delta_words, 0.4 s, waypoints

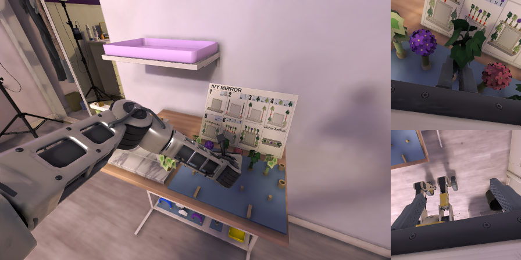R 405 102 129, 0 100 0, 93 0 -36, 110. L 109 448 488, 10 43 90, 99 1 -11, 11. Base. Head 21 35. Camera 515, 0 57 82, 100 0 0

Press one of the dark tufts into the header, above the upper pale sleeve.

R right 0 L left 74 up 131 near 30 close 2 B500500500 E500500
